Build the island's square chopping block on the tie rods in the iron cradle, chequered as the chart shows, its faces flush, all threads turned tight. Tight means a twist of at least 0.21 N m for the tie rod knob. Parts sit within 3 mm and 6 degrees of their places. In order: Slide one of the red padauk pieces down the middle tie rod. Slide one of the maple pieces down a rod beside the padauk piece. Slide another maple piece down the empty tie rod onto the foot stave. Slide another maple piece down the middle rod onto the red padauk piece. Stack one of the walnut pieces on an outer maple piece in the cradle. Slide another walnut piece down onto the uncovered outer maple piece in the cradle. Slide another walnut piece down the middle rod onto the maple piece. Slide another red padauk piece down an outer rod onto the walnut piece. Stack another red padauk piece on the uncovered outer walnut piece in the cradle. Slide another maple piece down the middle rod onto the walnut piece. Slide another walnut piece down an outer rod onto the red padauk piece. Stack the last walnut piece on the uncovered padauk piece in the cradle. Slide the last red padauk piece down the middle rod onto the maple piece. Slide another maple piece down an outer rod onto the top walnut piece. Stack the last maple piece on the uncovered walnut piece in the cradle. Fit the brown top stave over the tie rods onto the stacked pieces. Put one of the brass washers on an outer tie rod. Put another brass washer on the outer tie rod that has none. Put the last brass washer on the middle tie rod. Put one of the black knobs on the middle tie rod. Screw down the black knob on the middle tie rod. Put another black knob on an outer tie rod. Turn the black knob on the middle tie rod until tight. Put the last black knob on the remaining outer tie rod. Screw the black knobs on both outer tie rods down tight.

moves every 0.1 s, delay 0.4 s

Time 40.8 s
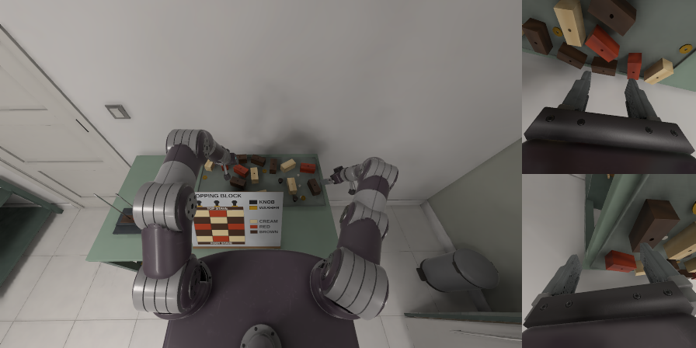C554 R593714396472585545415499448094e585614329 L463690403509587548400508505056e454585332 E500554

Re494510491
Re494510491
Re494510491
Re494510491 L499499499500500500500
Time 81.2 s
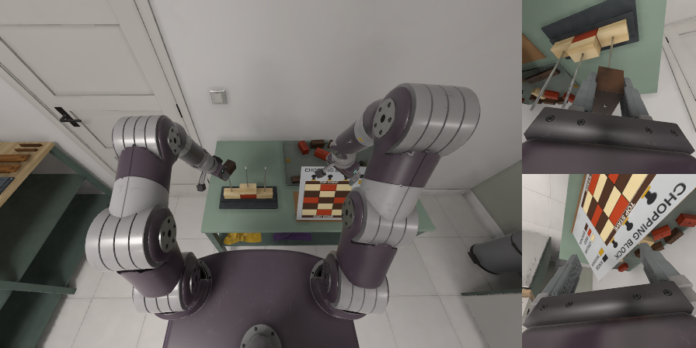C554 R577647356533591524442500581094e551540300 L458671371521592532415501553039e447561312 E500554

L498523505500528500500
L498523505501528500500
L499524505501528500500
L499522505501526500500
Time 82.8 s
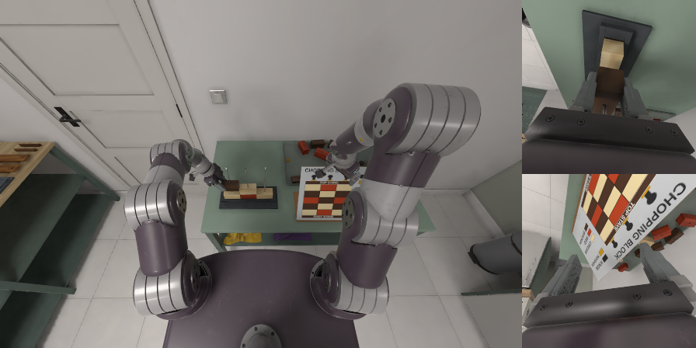C554 R577647356533591524442500581094e551540299 L454702376538593499500501600039e438596331 E500554

L500504499
L500501498
hold
L500499499
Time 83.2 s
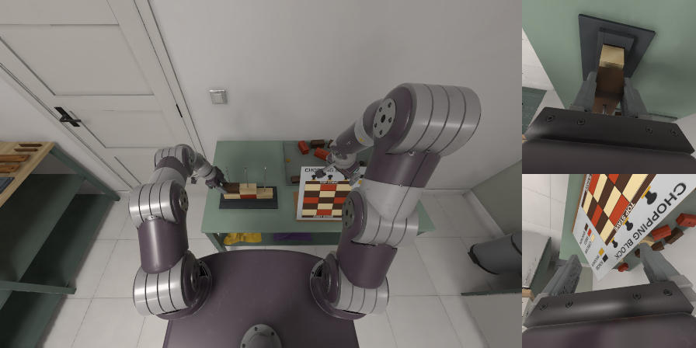C554 R577647356533591524442500581094e551540300 L454709377539592499500501600039e438603332 E500554

hold
hold
hold
L493477499
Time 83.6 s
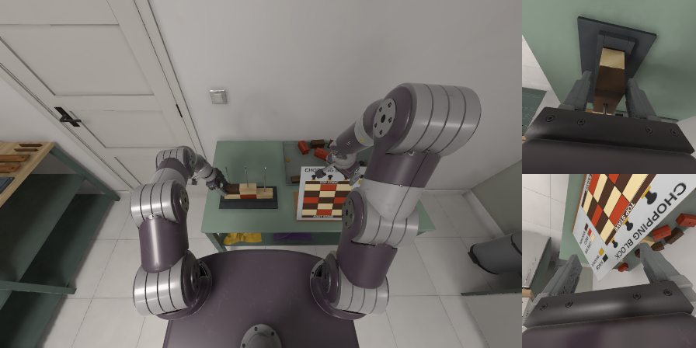C554 R577647356533591524442500581094e551540300 L454711377538592499500501600055e438604332 E500554

L485455500500499500500
L481449504499493502500
L482454511498485505500
L485459518498477508500
L489464523498472509500
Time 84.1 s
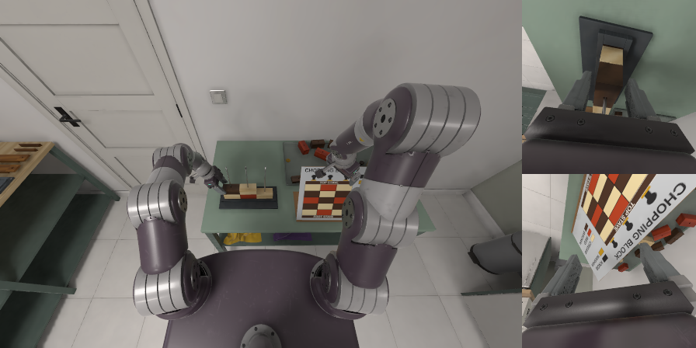C554 R577647356533591524442500581094e551540299 L452704377538592500500500600055e437601331 E500554

L495470524498471509500
L501476524500471509500
L509481522502472508500
L517484520504473506500
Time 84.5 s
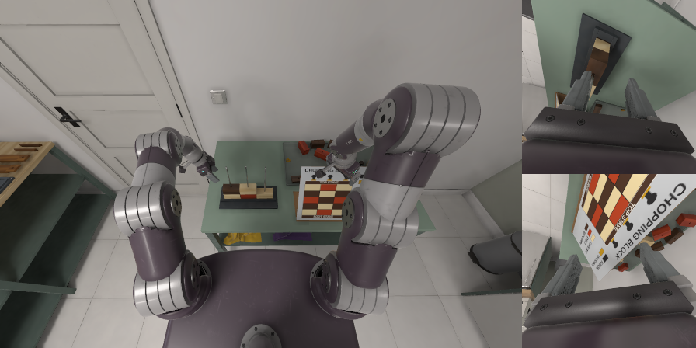C554 R578647356533591524442500581094e552540300 L445685383529595508473501596055e437585328 E500554

L525486519505475504500
L533490517506476503500
L541493515507478501500
L548495512508480499500
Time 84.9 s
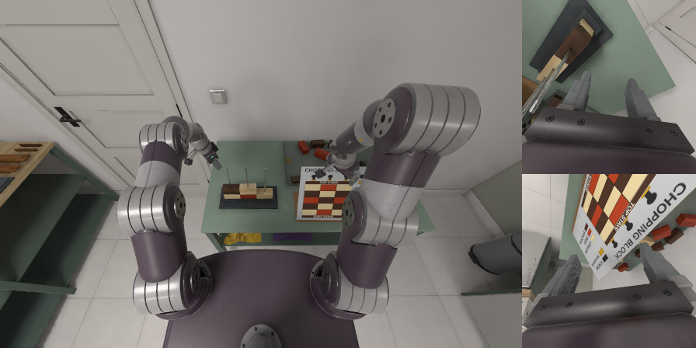C554 R577647356533591524442500581094e551540300 L447675394512598518435495576055e443578328 E500554

L555497507508481497500
L560498502508483495500
L561499496508486493500
L560499492507488491500
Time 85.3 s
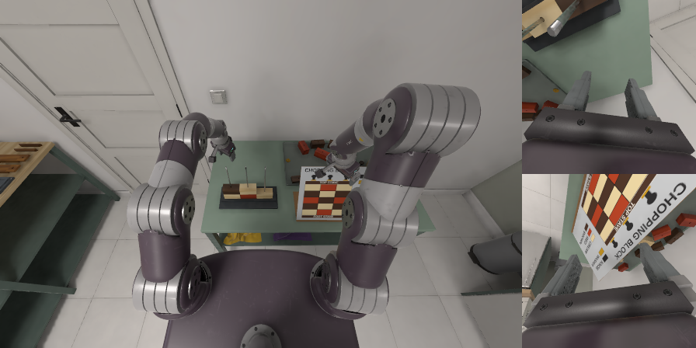C554 R577647356533591524442500581094e551540300 L463672401501596529413487548055e454576328 E500554

L554499490505490491500
L546500489503492493500
L533500491503495494500
L520500492502497496500
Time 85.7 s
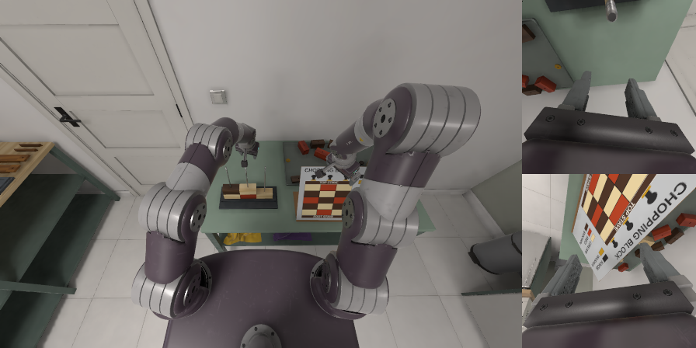C554 R577647356533591524442500581094e551540300 L486671402500592539404489527055e469577325 E500554

L509499495
hold
L499499499500500499500
hold
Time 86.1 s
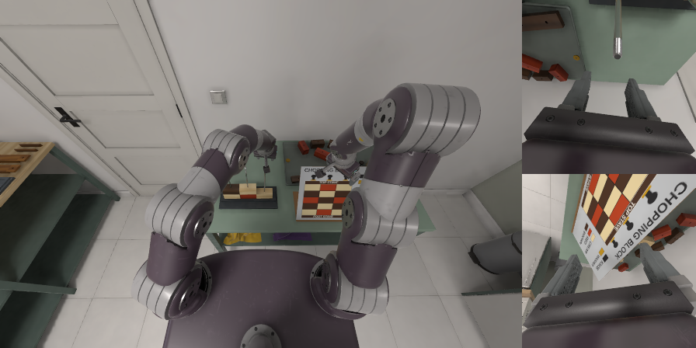C554 R577647356533591524442500581094e551540300 L507672397505589545401498514055e479579321 E500554

hold
hold
hold
L498499499
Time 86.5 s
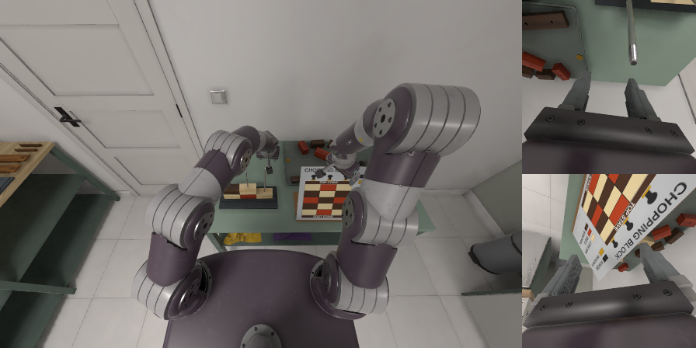C554 R577647356533591524442500581094e551540300 L509672397505589545401499513055e480579321 E500554

hold
L498499499
hold
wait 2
B501499500
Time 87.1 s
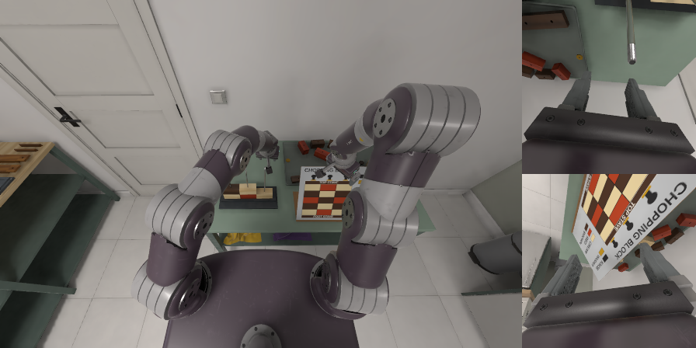C554 R577647356533591524442500581094e551540300 L509671397506589545401500513055e480579321 E500554

B503494500
B505487500
B508480500
B511474500
B514468500
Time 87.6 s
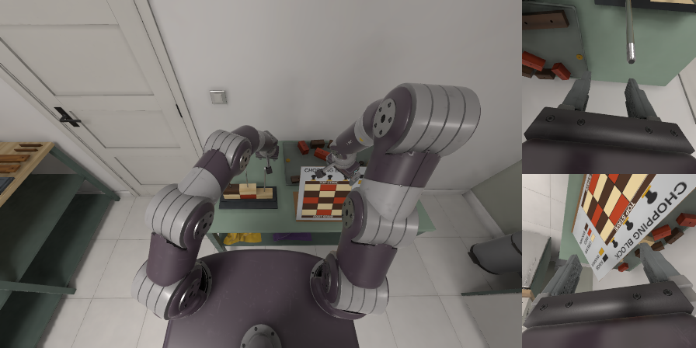C554 R577647356533591524442500581094e551540300 L509671397506589545401500513055e480578321 E500554

B517462501
B519457501
B521452500
B523448500
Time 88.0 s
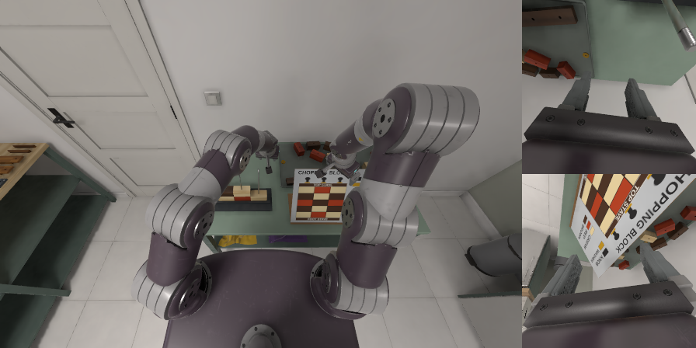C554 R578647356534591524442500581094e552540301 L509671397506589545401500513055e481579321 E500554

B525444500
B526441500
B527439501
B528436501
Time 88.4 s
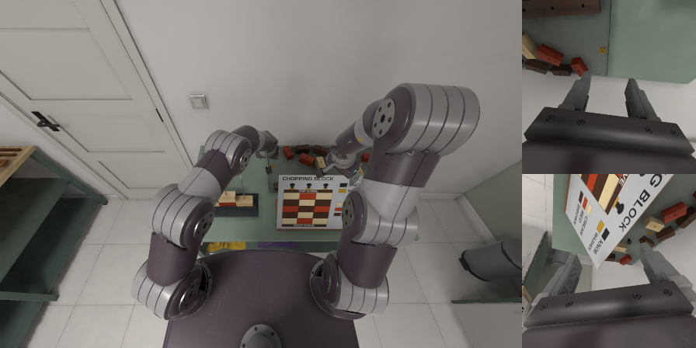C554 R578647356533591524442500581094e549540299 L509671397506589545401500513055e478579320 E500554

B528435500
B528435500
B529435500
B528436500
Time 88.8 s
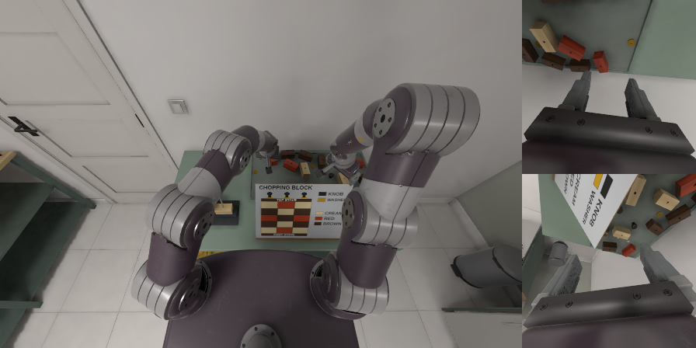C554 R577647356533591524442500581094e548540298 L509671397506589545401500513055e476579319 E500554

B527438501
B526441501
L498499498 B525444500
B523447500
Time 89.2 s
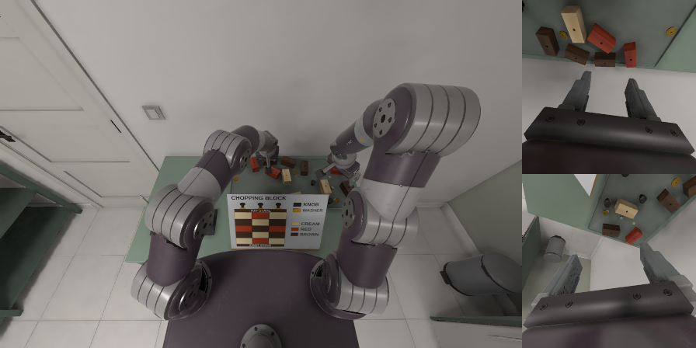C554 R577647356533591524442500581094e547540298 L508671397506589545401500513055e476578319 E500554

B521451500
B520456500
B518461501
B514467501
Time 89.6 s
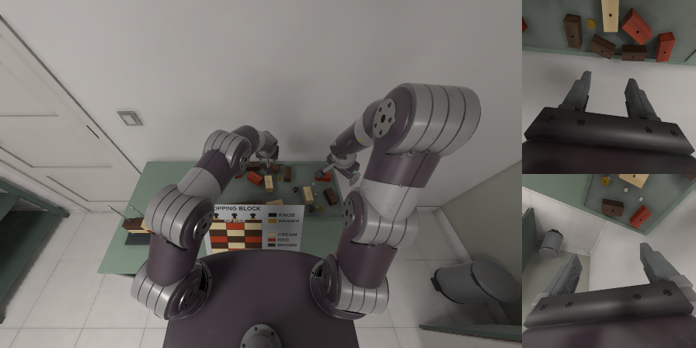C554 R577647356533591524442500581094e547540298 L508672397506589545401500513055e476578319 E500554

B511473500
B509479500
B506486500
B503493500
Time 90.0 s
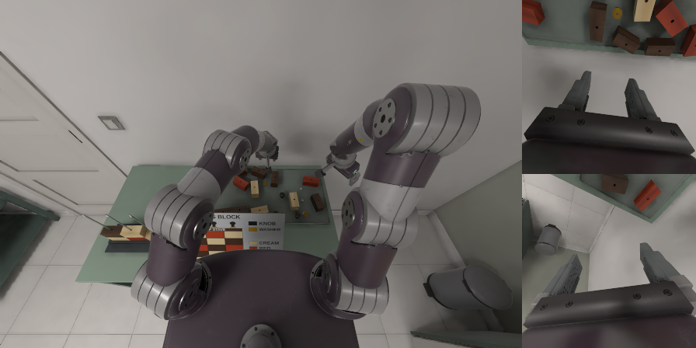C554 R577647356533591524442500581094e550540299 L508672397505589545401500513055e478578320 E500554

hold
hold
hold
hold
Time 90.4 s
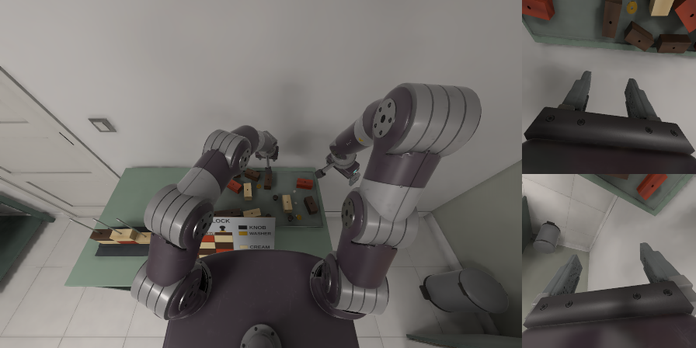C554 R577647355533591524442500581094e549540299 L508672397505589545401500513055e478578320 E500554

hold
hold
hold
hold
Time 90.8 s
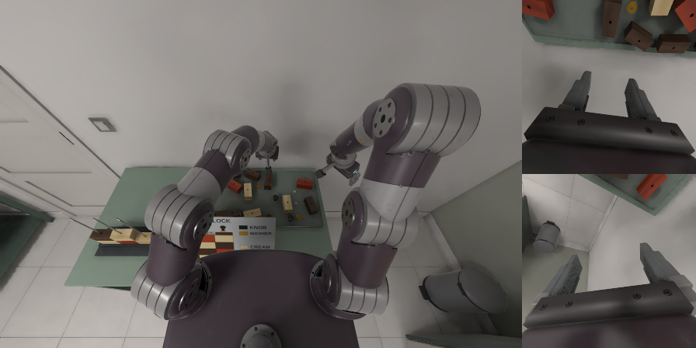C554 R577647356533591524442500581094e551540300 L508671397506589545401500513055e480578321 E500554

hold
hold
hold
hold
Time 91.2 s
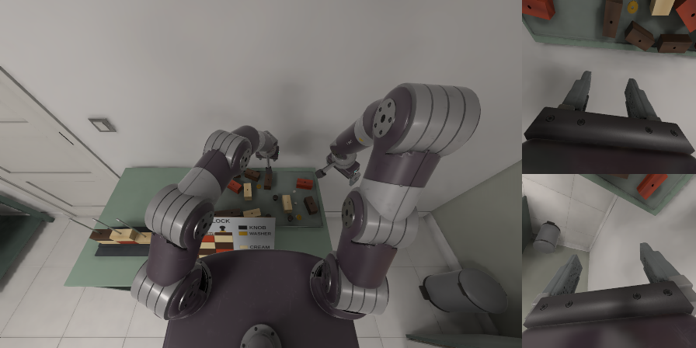C554 R577647356533591524442500581094e551540300 L508672397506589545401500513055e480579320 E500554

hold
L500514498
L501531498499501500500
L503543498
L504550498499501500500
L505553499500501500500
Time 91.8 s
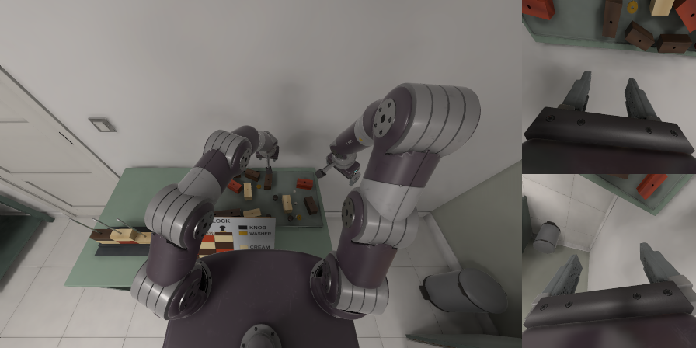C554 R577647356533591524442500581094e551540300 L509672397506589545401500513055e480579321 E500554

L505552500
L504547500
L503541500502500499500
L502529500
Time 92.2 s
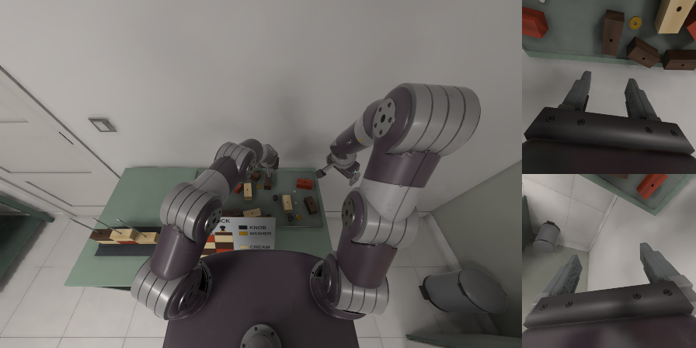C554 R577647356533591524442500581094e551540300 L510693397506590543401500514055e482592324 E500554

L501519499
L500508499
hold
L499499499501500500500
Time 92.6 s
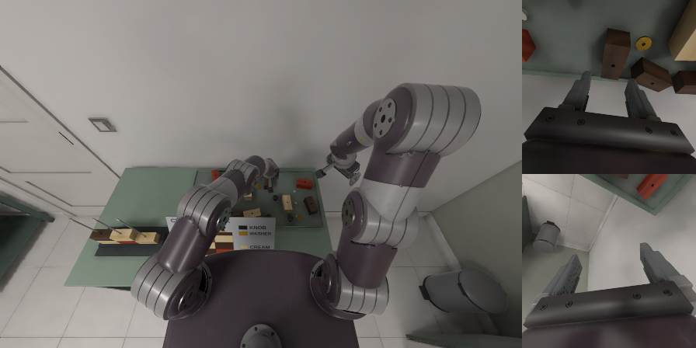C554 R577647356533591524442500581094e551540300 L512713397506590544401500514055e484611326 E500554

hold
hold
L496508497500498500492
L493517495500496500500
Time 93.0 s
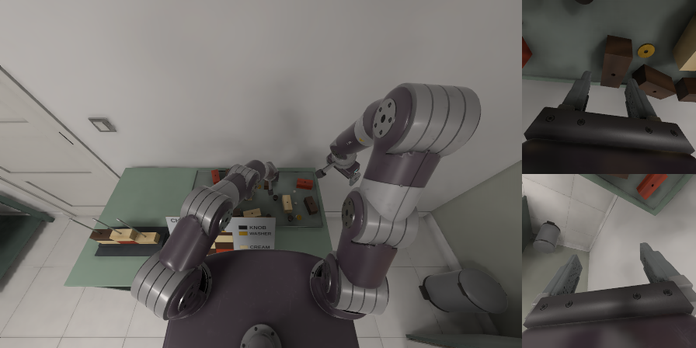C554 R577647356533591524442500581094e551540300 L512716397506589544401500514055e484617326 E500554

L494524496
L498525498
L499519499
L499511499
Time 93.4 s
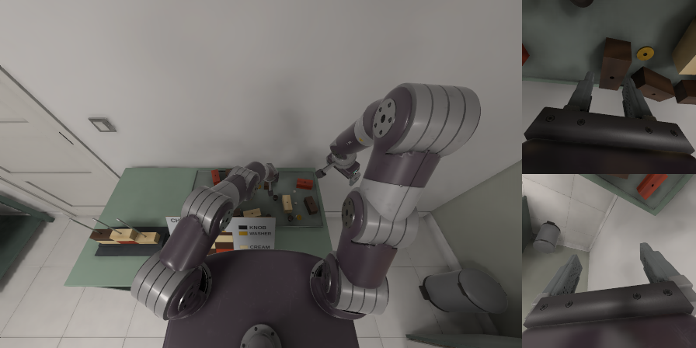C554 R577647356533591524442500581094e551540300 L511719397505589545401500512047e484618326 E500554

hold
hold
hold
L500499499500500499460
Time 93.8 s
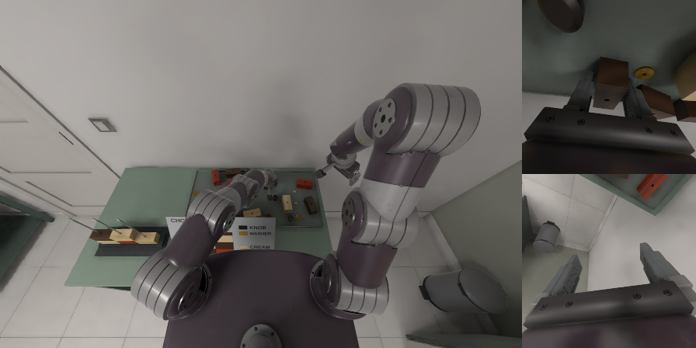C554 R577647356533591524442500581094e551540300 L511728396504589545401500511047e484629325 E500554

L500499499500500499460
L499499499500500500460
L499499499501500500490
L499499499501500500490
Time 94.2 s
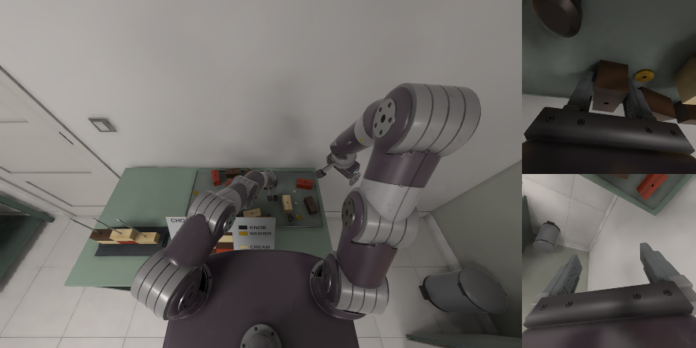C554 R577647356533591524442500581094e551540300 L511729396505589545401500511047e484630325 E500554

L499499499500500500490
hold
hold
hold
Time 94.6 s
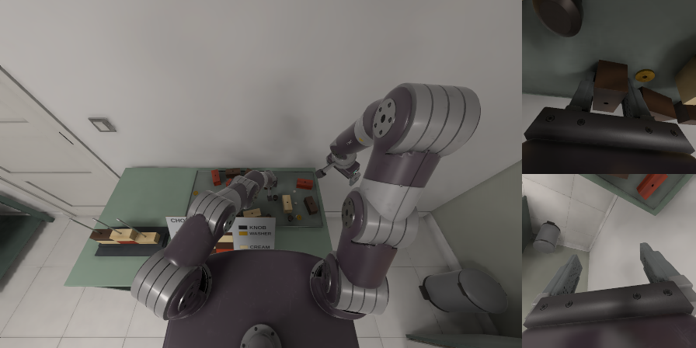C554 R577647356533591524442500581094e551540300 L511729396505589545401500511044e483630325 E500554

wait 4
R498517500498504499500 L499480499
R496537501496509498500 L497461499
R494552502495512496500 L484455500499499502500
R492560501496513495500 L467459501498497504500
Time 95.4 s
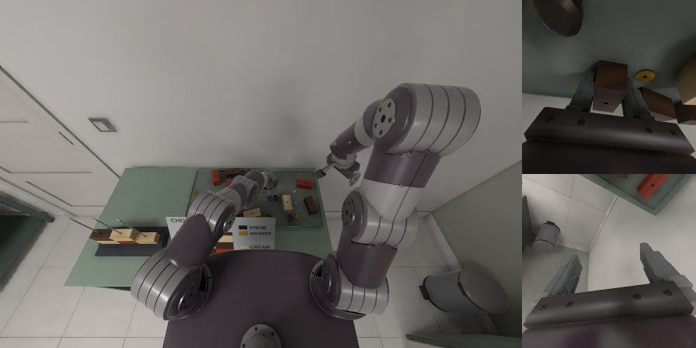C554 R577647356533591524442500581094e551540300 L511729396505589545401500511044e484630325 E500554

R488563501499513495500 L451464502498495505500
R486562501502511494500 L439470502498494507500
R484562501505510494500 L433475499498494507500
R482561501507509495500 L431478497498494506500
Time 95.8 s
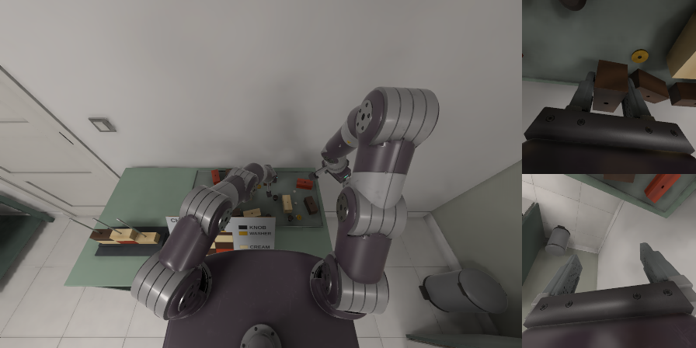C554 R577658357537592517449505586094e550549313 L510719397505589546401500511044e482616326 E500554

R483556501508506497500 L431479494499495506500
R487548501507504498500 L432479491499495505500
R491535500506502499500 L433479487499495504500
R494523499504501499500 L434480483499496503500
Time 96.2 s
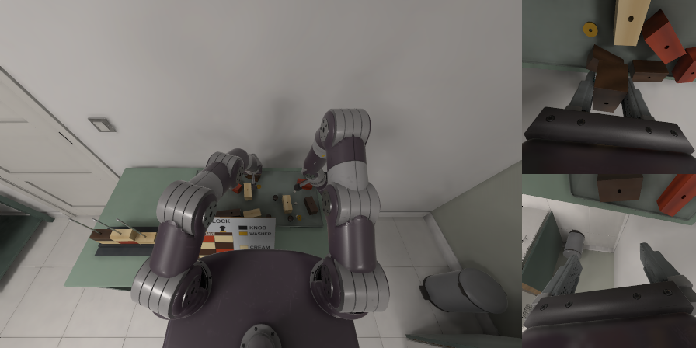C554 R571690358547588507469509595094e543573332 L484703398493590543400491503044e472601326 E500554

R497511500 L435481478499497502500
L437481475499497501500
L440480471500497500500
L443480466500497499500
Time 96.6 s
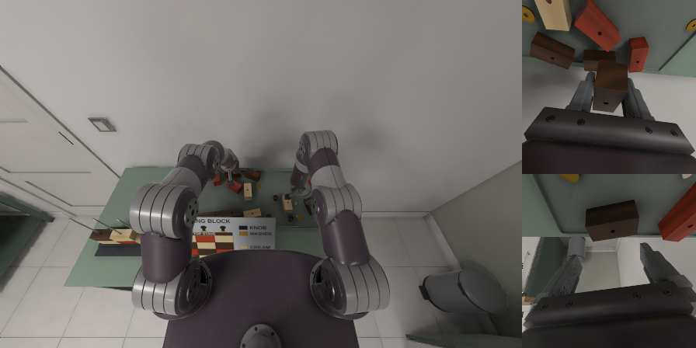C554 R566711358552585510477502597094e537594338 L455694395485590541401485496044e458591324 E500554

L447479461500497497500
L451478458500497495500
L454477455500498494500
L459476452500498494500
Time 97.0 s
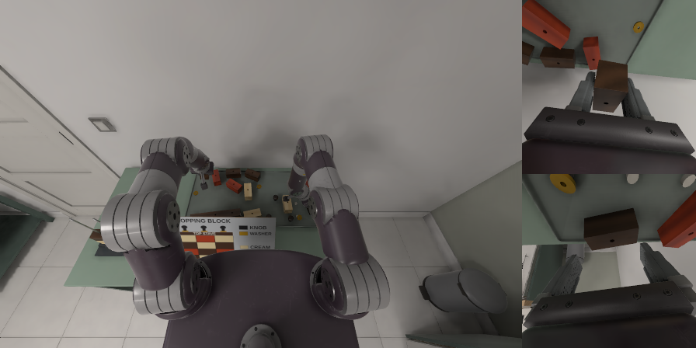C554 R566714359552585511478501597094e536597339 L431687387483590540402484493044e443580318 E500554

L464474449501497494500
R500499498 L468472447501497494500
L472469445501497494500
L473467446500497495500
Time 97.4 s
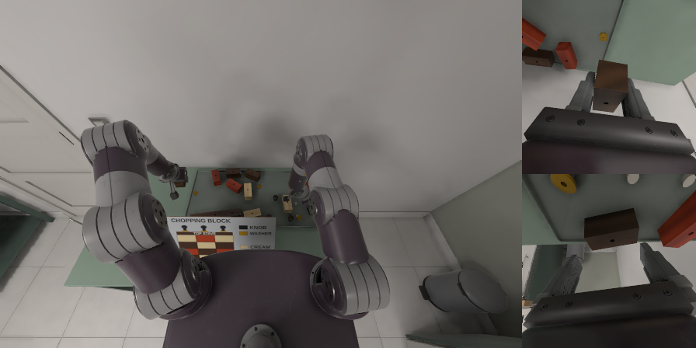C554 R565714359552585512478500597094e536597339 L405677368488591541401491489044e426564313 E500554

L472466448499496498500
L470465451499495500500
L471468456499495502500
L473474462498495504500
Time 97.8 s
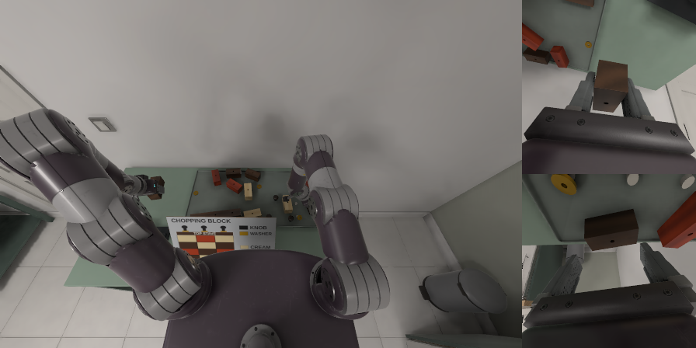C554 R566714359552585512478501597094e536597339 L392666349494591542401500486044e415550298 E500554

L478484471498496505500
L484494481499497504500
L492498490
hold
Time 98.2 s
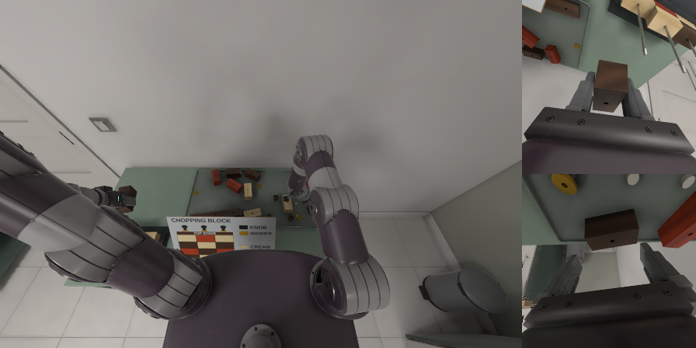C554 R566714359552585512477501597094e536597339 L377650326493591542402502480044e416541281 E500554

L501498498
hold
hold
hold
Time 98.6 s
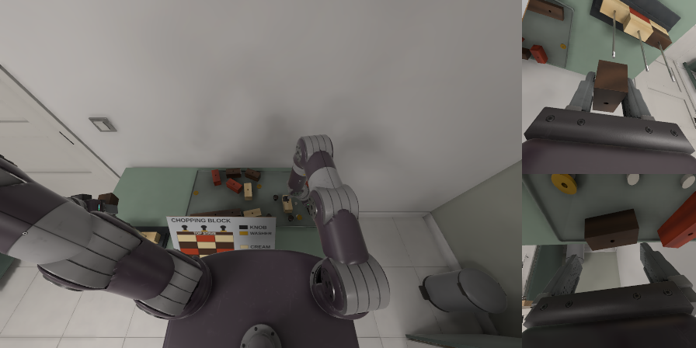C554 R565714359552585512477501597094e536597339 L369646317486591540403496475044e416539276 E500554

L502499499
R502500499 L503499499
hold
hold
hold
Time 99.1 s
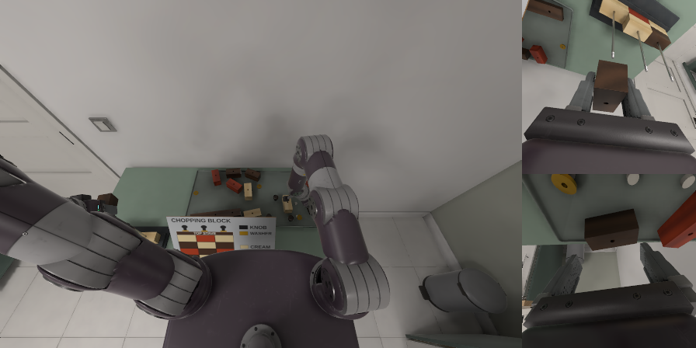C554 R565714359552585512478500597094e536597339 L369646317486591540403496475044e416539276 E500554

hold
R497508503 L499514496
R494517506500499501500 L496528493499500501500
R495523504 L496526495
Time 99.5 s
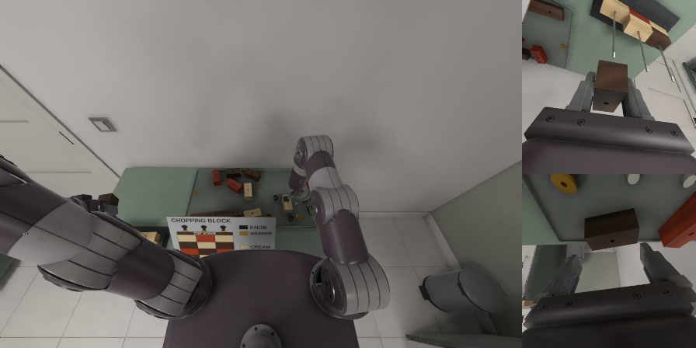C554 R566714359552585512478500597094e536597339 L370646317486591540403496475044e417539276 E500554

R498525501 L499517497
R501520499501500500500 L502508498
R502511499501500500460 L503503498
R501504499501500500460 L502504498
